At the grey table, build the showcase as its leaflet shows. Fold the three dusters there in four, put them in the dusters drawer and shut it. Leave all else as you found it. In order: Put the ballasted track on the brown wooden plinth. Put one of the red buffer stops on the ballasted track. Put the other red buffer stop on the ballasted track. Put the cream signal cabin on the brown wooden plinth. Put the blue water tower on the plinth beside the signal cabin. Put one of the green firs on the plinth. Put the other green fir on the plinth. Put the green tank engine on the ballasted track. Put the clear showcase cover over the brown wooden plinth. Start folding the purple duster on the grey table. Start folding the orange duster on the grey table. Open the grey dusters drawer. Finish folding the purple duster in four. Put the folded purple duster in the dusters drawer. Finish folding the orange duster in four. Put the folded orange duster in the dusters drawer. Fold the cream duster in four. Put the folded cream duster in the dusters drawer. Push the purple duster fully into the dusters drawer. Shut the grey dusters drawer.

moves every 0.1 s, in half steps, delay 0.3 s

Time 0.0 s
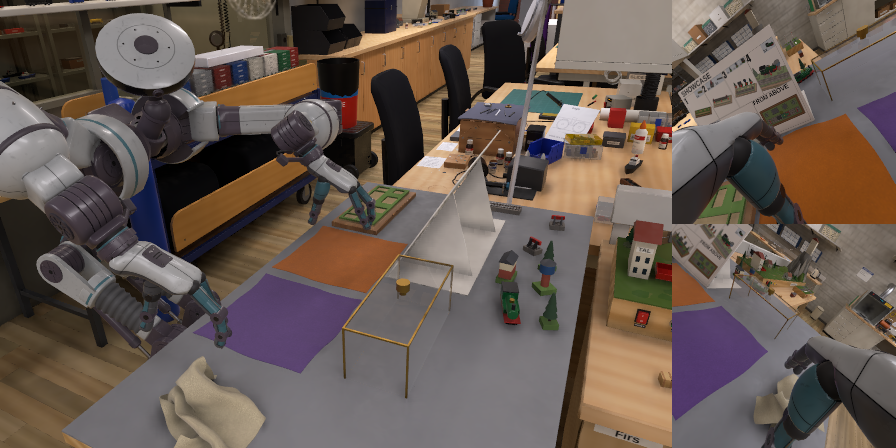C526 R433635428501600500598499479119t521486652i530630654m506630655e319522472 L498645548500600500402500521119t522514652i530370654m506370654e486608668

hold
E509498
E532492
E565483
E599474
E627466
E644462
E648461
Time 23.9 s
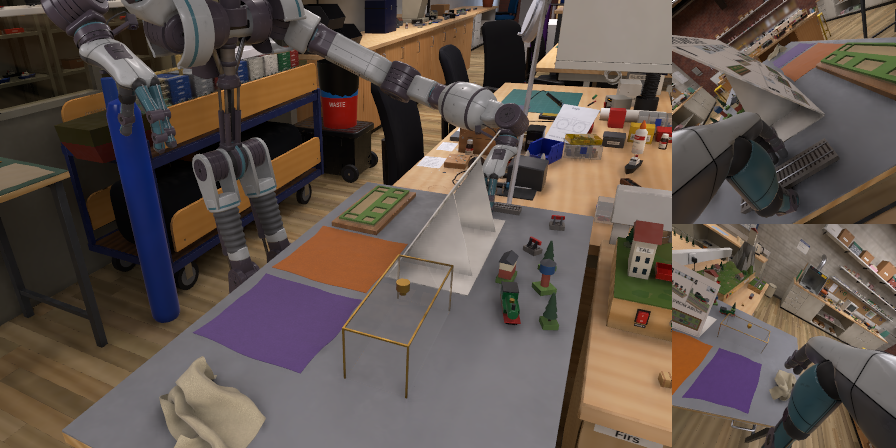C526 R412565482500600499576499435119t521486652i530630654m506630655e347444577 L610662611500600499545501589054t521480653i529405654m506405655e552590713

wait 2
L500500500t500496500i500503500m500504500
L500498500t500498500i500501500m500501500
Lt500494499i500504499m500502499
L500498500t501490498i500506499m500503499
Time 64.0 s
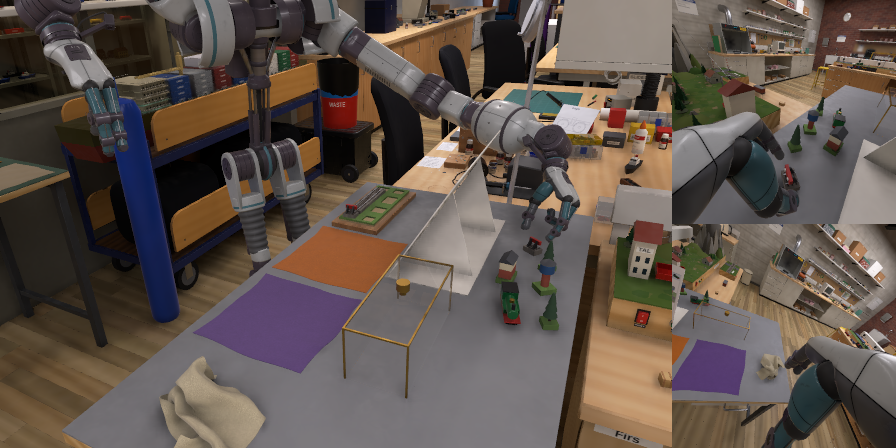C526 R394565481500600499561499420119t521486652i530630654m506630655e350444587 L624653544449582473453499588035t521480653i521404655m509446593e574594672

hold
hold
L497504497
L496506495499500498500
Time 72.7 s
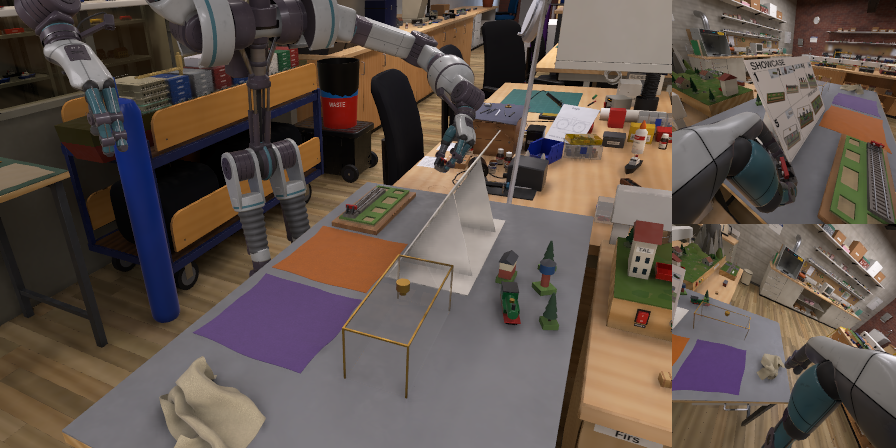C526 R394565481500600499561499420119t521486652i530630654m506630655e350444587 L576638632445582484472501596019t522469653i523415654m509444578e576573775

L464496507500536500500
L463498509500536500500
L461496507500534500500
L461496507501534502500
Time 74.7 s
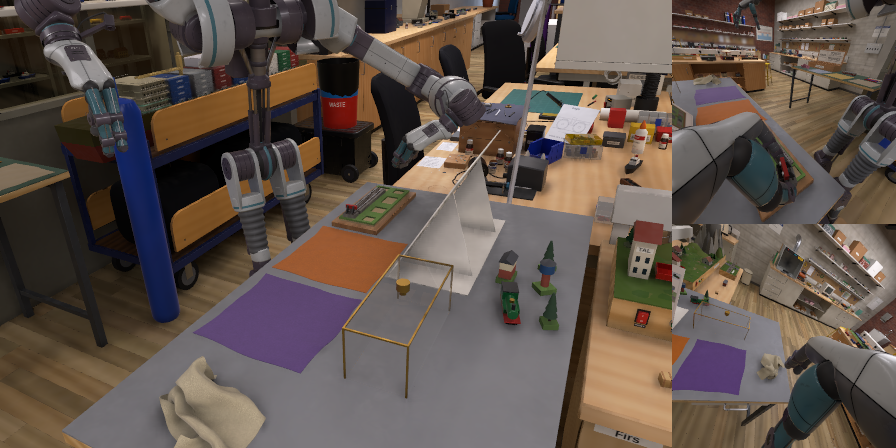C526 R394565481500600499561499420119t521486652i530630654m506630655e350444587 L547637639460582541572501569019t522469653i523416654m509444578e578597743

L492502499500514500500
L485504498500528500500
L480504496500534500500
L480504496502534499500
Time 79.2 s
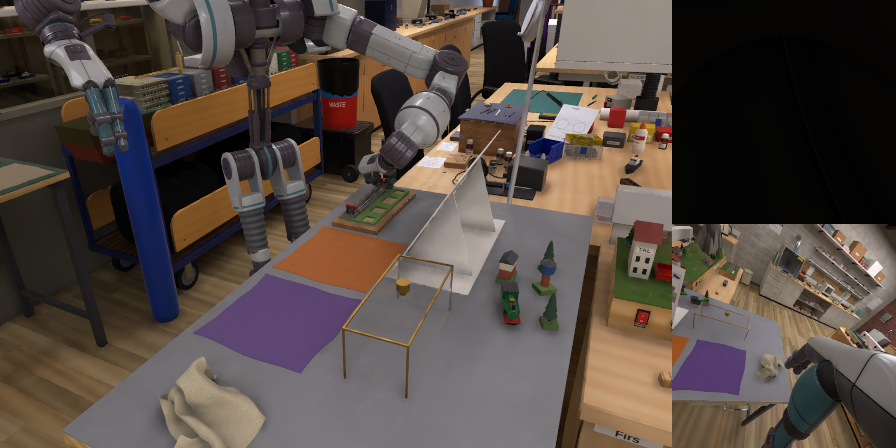C526 R394565481500600499561499420119t521486652i530630654m506630655e350444587 L531655638527582551588500453019t523469653i523415654m509444578e587579686

hold
L500502500
L500502500
hold
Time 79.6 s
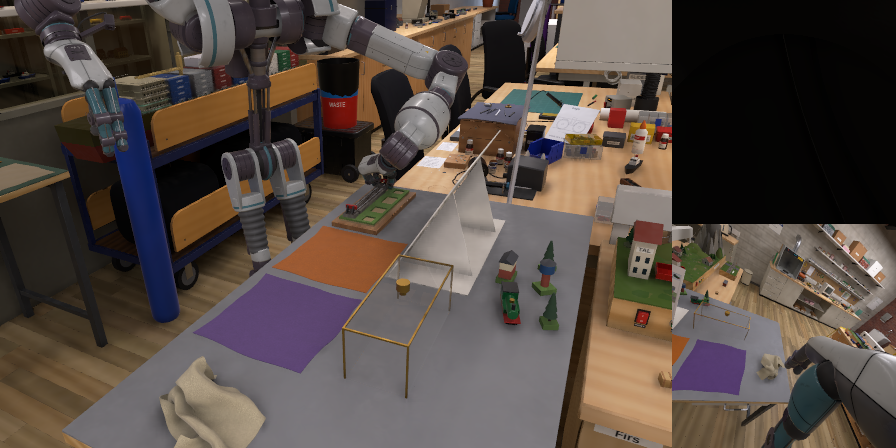C526 R394565481500600499561499420119t521486652i530630654m506630655e350444587 L531656638527582551588500453019t523469653i523415654m509444578e587579686

L500502500
L500504500
L500500500
Lt499492498
hold
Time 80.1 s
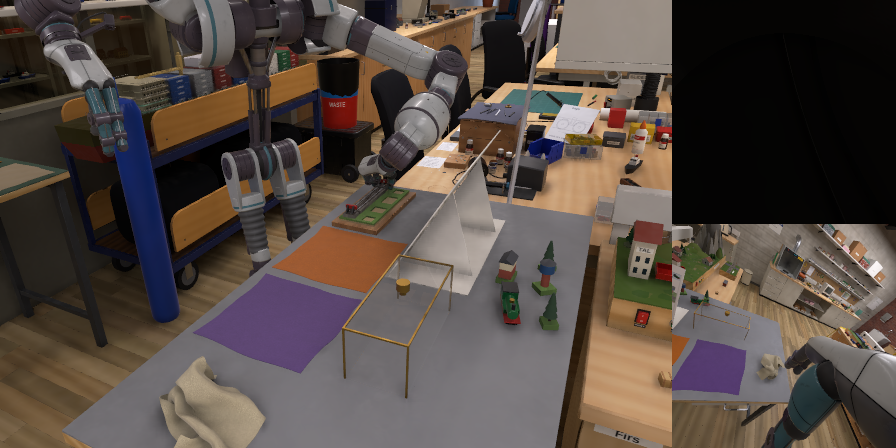C526 R394565481500600499561499420119t521486652i530630654m506630655e350444587 L531656638527582551588500453019t524469653i523415654m509444578e587579686

hold
hold
hold
Lt500492499i501507499
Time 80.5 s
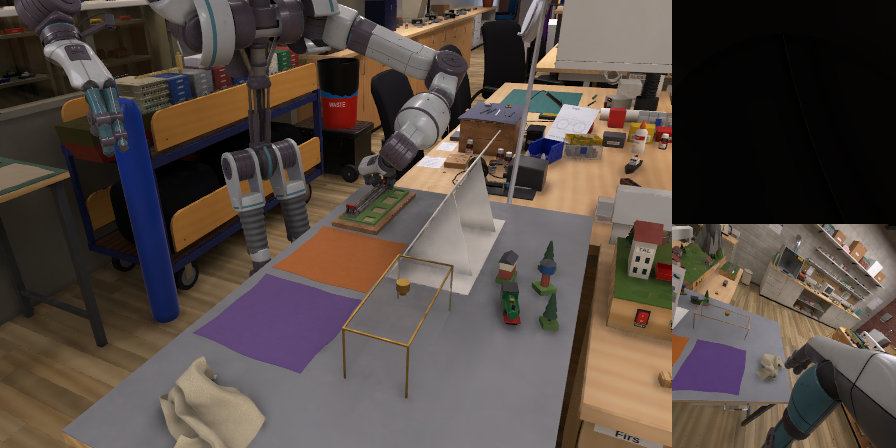C526 R394565481500600499561499420119t521486652i530630654m506630655e350444587 L531656638527582551588500453019t523469653i523415654m509444578e587579686

Lt500497499i500503499
Lt500501500i500499500
hold
Lt500501500
Lt500501500i500499500
Lt500502500i500498500
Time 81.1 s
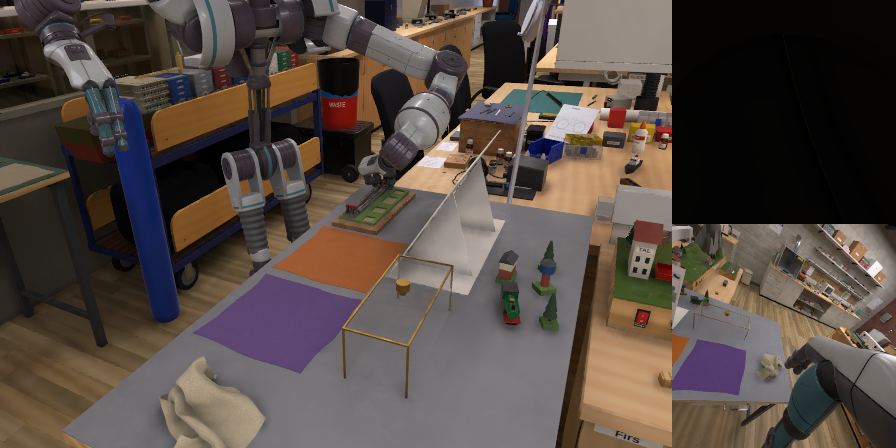C526 R394565481500600499561499420119t521486652i530630654m506630655e350444587 L531656638527582551588500453021t523471653i523414655m509444578e587579686

Lt500503500i500497500
Li500498500
hold
Lt500502500
Lt499504500i499496500m500501504
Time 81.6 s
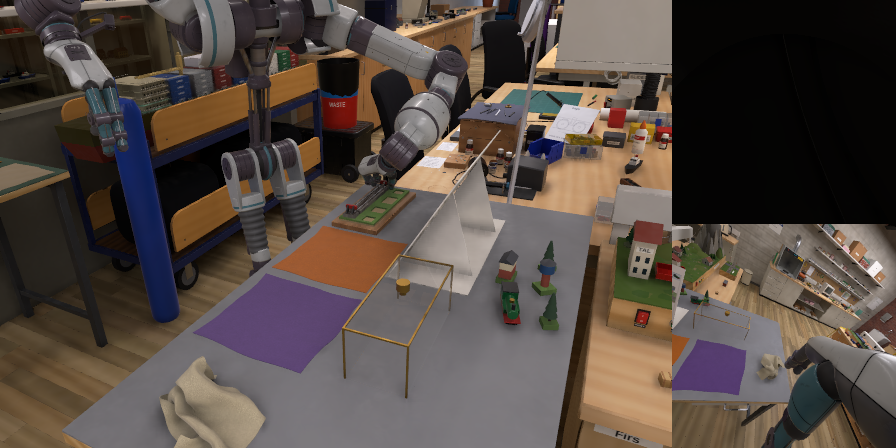C526 R394565481500600499561499420119t521486652i530630654m506630655e350444587 L531656638527582551588500453025t523473653i523411655m509444578e587580686

L500498500t499501500i499499500m500501507
L500496500t499504500i499496500m500502509
L500494500t499505500i499495500m500501509e506484495
L500486500i500495500m500500507e508474491
L502476499i500497500e509468492
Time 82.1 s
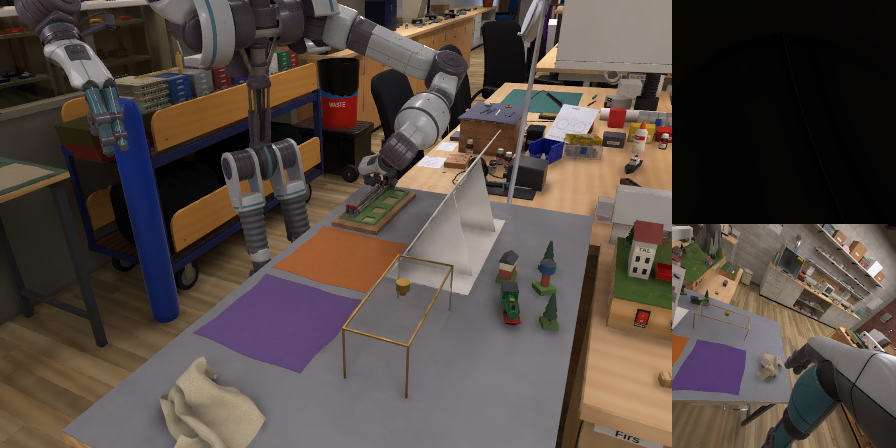C526 R394565481500600499561499420119t521486652i530630654m506630655e350444587 L531656638527582551588500453028t522475653i522409655m509445585e587579686

L502466499m500500502e509470498
L498460501e510474502
L498460501m500500501
L500462500
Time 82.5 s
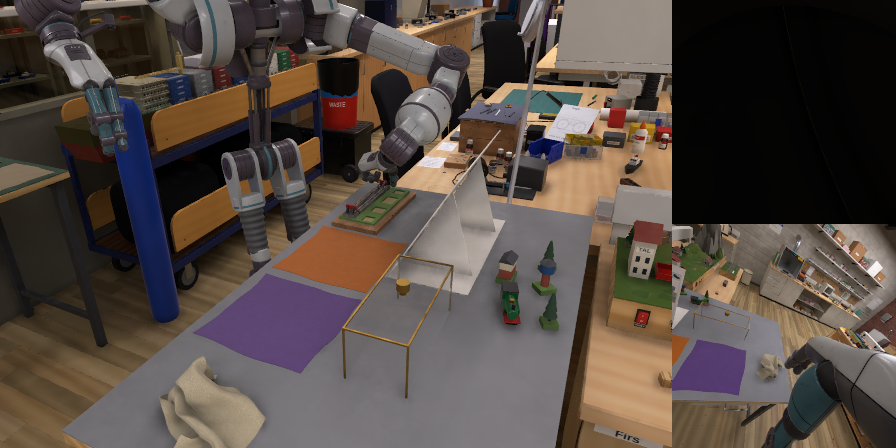C526 R394565481500600499561499420119t521486652i530630654m506630655e350444587 L531651638527582551588500453035t521480653i522404655m509446592e588574685

L502474499
L500488500
hold
L500500500
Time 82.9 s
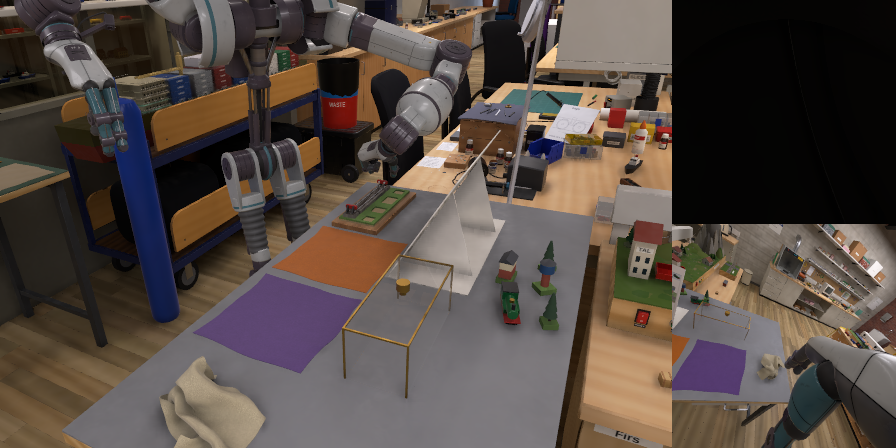C526 R394565481500600499561499420119t521486652i530630654m506630655e350444587 L531644638527582551588500453035t521480653i521404655m509446593e590570685

hold
L503496500498496501500
L508490501496490501500
L515480502493482501500
L520474504491474502500
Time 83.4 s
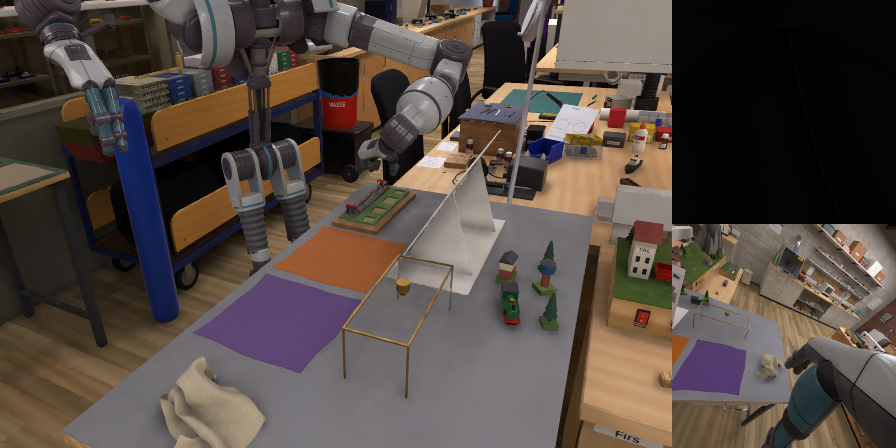C526 R394565481500600499561499420119t521486652i530630654m506630655e350444587 L531643638526582551589500454035t521480653i521404655m509446593e590570686

L522470504491468502500
L525468505489466502500
L525466505489464502500
L527464506489464502500e516470576
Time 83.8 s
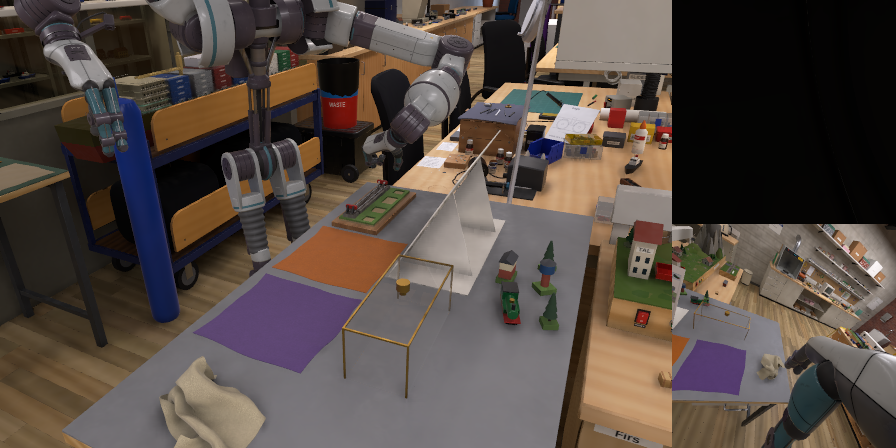C526 R394565481500600499561499420119t521486652i530630654m506630655e350444587 L534638638515585550596499472035t521480653i521404655m509446593e593567696

L527464506490464504500e513470576
L527466506487464503500e509472577
L527470506489464502500
L528474505490464498500
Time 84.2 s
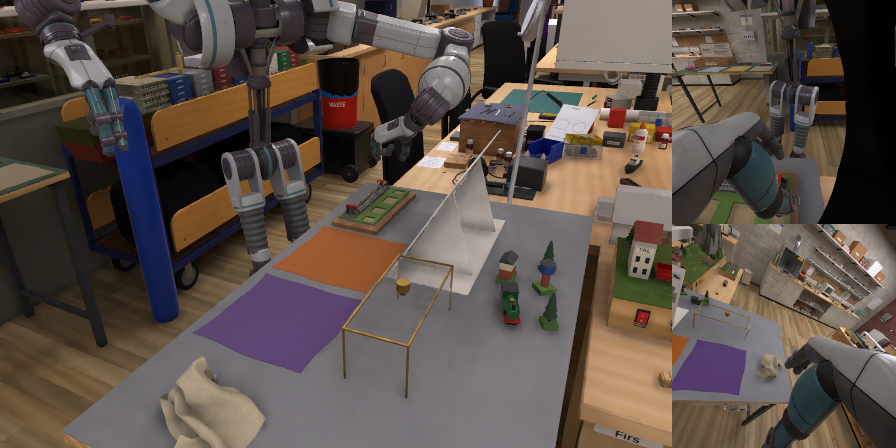C526 R394565481500600499561499420119t521486652i530630654m506630655e350444587 L539631639504589546600499494035t521480653i521404655m509446593e596561711

L529478506493464495500
L531478505493462495500
L529478506493462495500
L529478506493464495500
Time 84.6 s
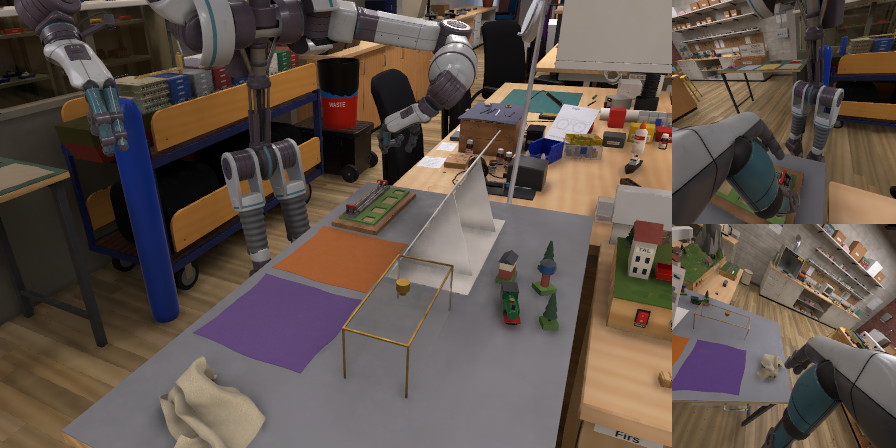C526 R394565481500600499561499420119t521486652i530630654m506630655e350444587 L544626640494592539598498520035t521480653i521404655m509446593e597557726

L529480506493464495500
L529480506493464495500
L529478506493464495500
L529478506493464495500
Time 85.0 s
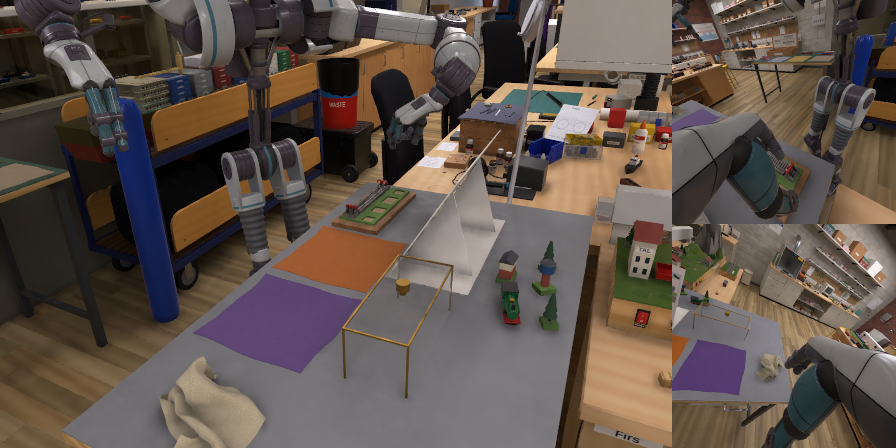C526 R394565481500600499561499420119t521486652i530630654m506630655e350444587 L550621641487594532588496548035t521480653i521404655m509446593e596552740

L529478506492464494500
L529478506492464494500
L528478505492462494500
L527480506493462495500
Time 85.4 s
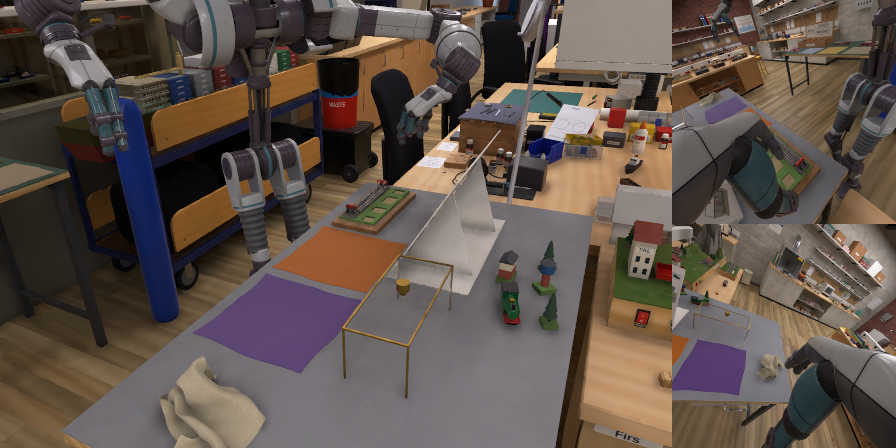C526 R394565481500600499561499420119t521486652i530630654m506630655e350444587 L556616641484596523572495569035t521480653i521404655m509446593e593548753

L528480508493464495500
L529478506493464495500
L529478506492464494500
L528480505492464494500
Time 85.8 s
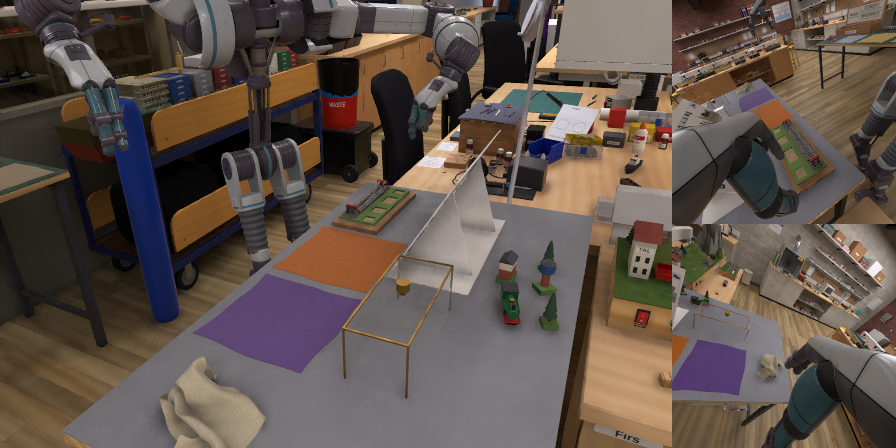C526 R394565481500600499561499420119t521486652i530630654m506630655e350444587 L562612642482597514551497586035t521480653i521404655m509446593e589543765

L530482503493464495500
L531484502496462495500
L535484501499462493500
L535486501501464492500
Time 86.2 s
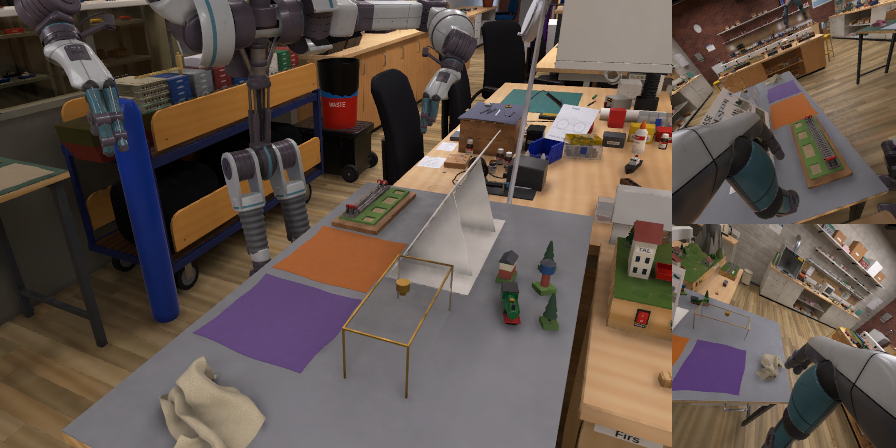C526 R394565481500600499561499420119t521486652i530630654m506630655e350444587 L567608642483598506531499595035t521480653i521404655m509446593e584539774

L537486500501464492500
L537486497501464492500
L537486497501462492500
L537486500501462492500
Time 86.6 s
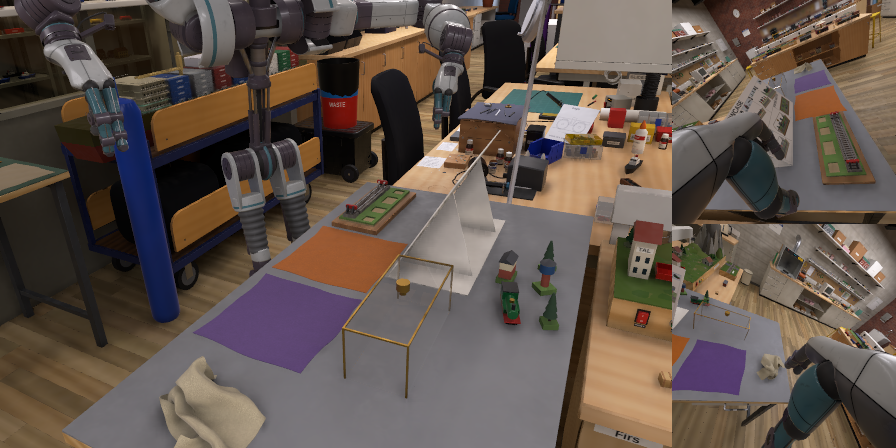C526 R394565481500600499561499420119t521486652i530630654m506630655e350444587 L575606642487599502504498600035t521480653i521404655m509446593e581537779

L537486500501462492500
L536486498502464493500
L537486497502464493500
L537486497502464493500
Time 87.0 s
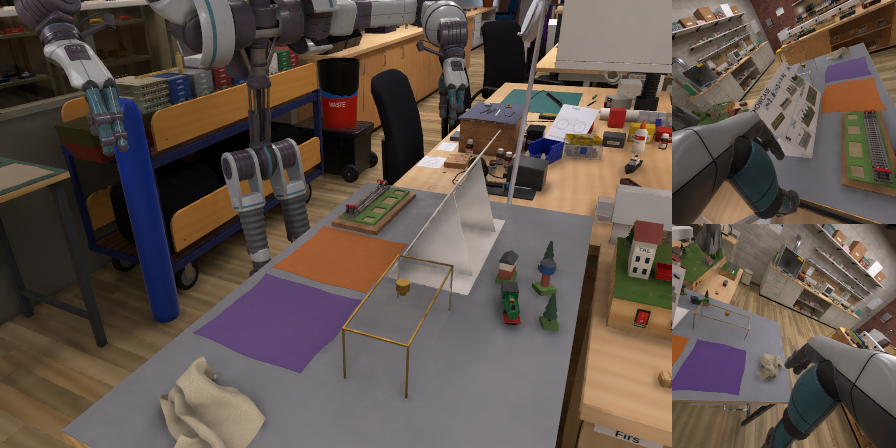C526 R394565481500600499561499420119t521486652i530630654m506630655e350444587 L584602642492600500474498597035t521480653i521404655m509446593e580535781

L534486497501464492500
L533488498501466492500
L527490498502472493500
L520492499500480494500
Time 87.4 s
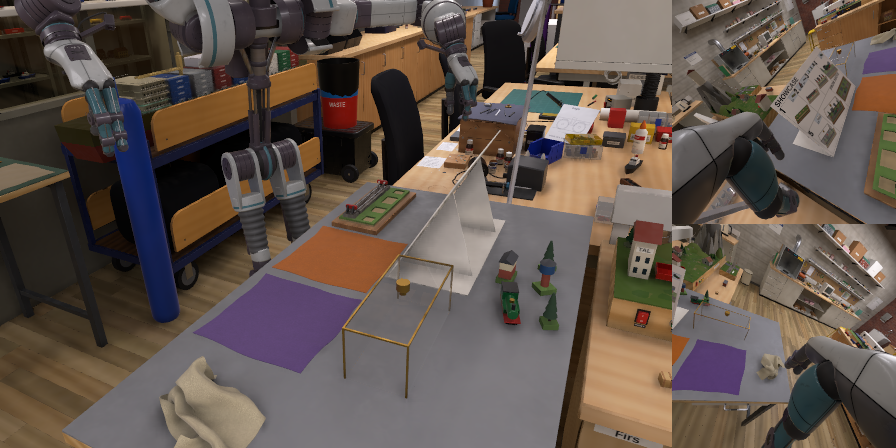C526 R394565481500600499561499420119t521486652i530630654m506630655e350444587 L590600642496600500453498588035t521480653i521404655m509446593e581536780

L513494499502488496500
hold
hold
hold
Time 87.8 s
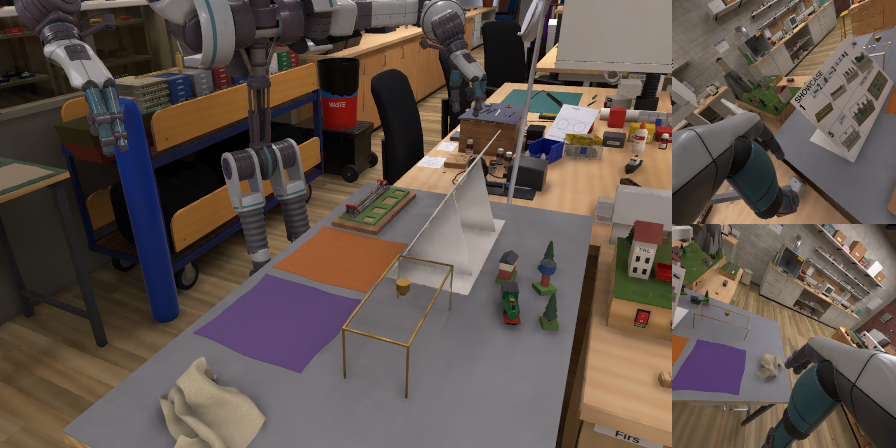C526 R394565481500600499561499420119t521486652i530630654m506630655e350444587 L595598641500600500440500580035t521480653i521404655m509446593e582536778

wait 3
R499500498
R495498497497500500500
R489498494494500500500
R486496491493500498500e485504505
R482496489493500498500e485504505
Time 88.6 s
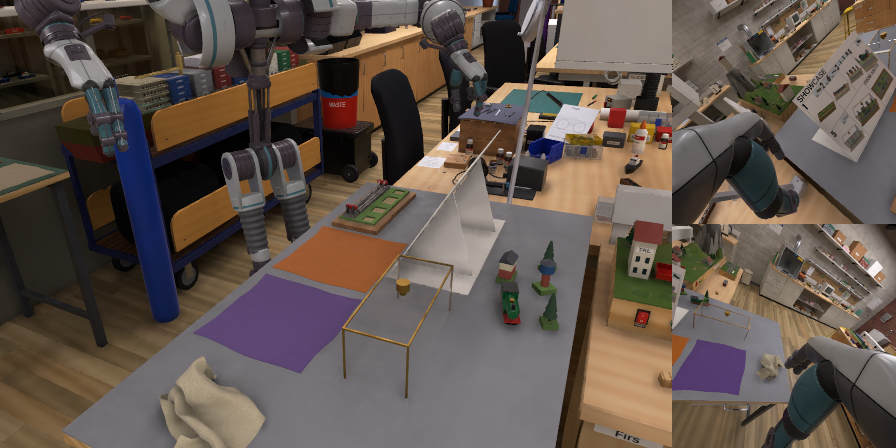C526 R393565480500600499561499420119t521486652i530630654m506630655e349444587 L595598641500600500440500580035t521480653i521404655m509446593e582536778

R478494487490500498500e480506507
R474496485489500499500e473510508
R471496485487500501500e471510509
R466496482486502499500e468512509
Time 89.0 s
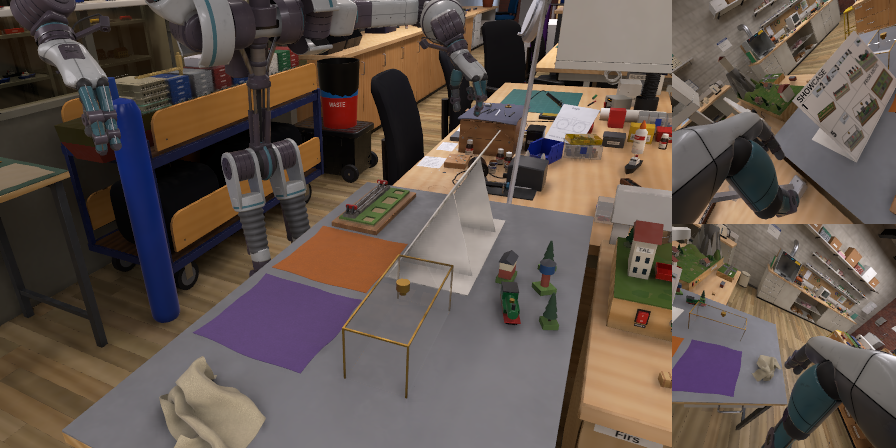C526 R390564478501600494561495421119t521486652i530630654m506630655e346446588 L595598641500600500440500580035t521480653i521404655m509446593e582536778

R462494480484502500500e464514513
R456500480484504503500e461518510
R452502481484504503500e460520511
R447502482484506503500e455520515
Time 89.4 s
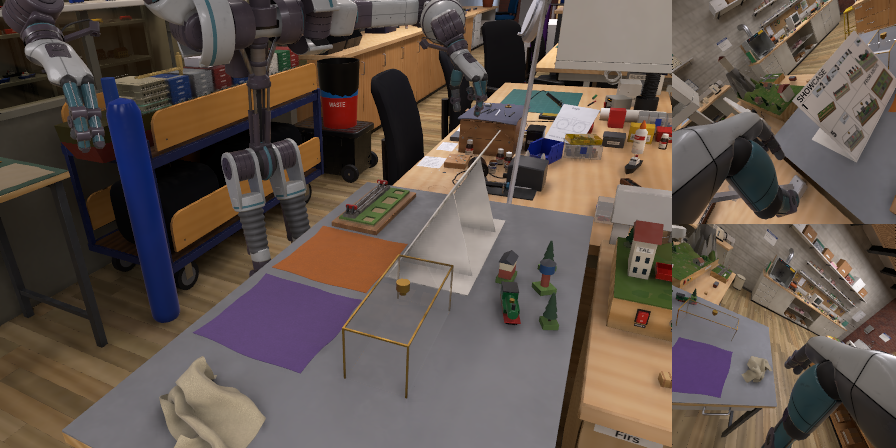C526 R383563474501599483560486421119t521486652i530630654m506630655e339448590 L595598641500600500440500580035t521480653i521404655m509446593e582536778

R443508483484506506500e455526512
R439512484487506509500
R437518489488506510500
R434522491489508512500
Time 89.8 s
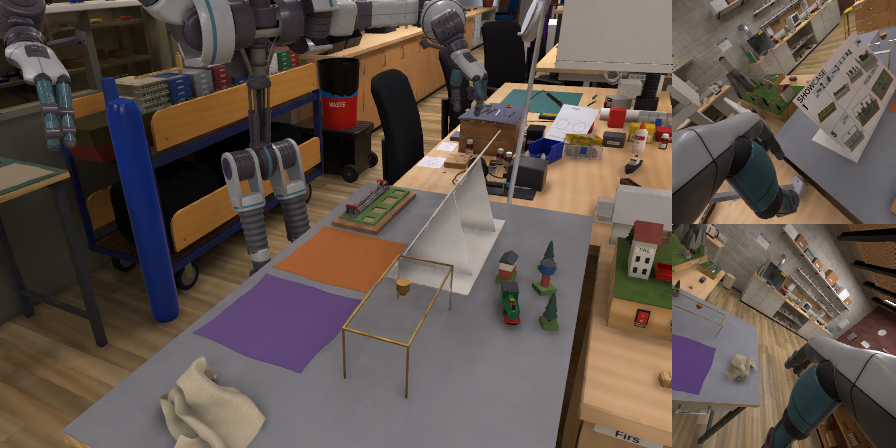C526 R372563469498596473557479421119t521486652i530630654m506630655e330452593 L595598641500600500440500580035t521480653i521404655m509446593e582536778

R432528495491508514500e448538513
R432536501493508514500e450540512
R431542507498508515500e450542512
R434548510502506517500e454544511
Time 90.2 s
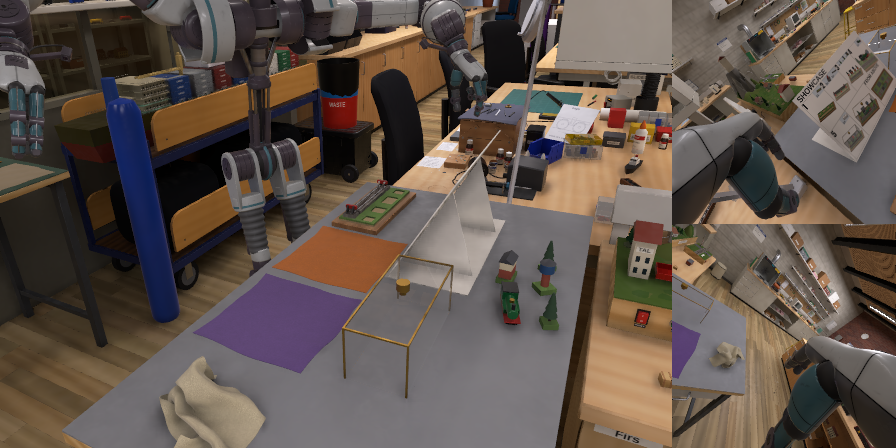C526 R358568467489593466555477420119t521486652i530630654m506630655e321459595 L595598641500600500440500580035t521480653i521404655m509446593e582536778

R438542511503504519500e455544512
R444540514504502520500e460544511
R448526513506500522500e459540517
R451520514506496522500e463538516
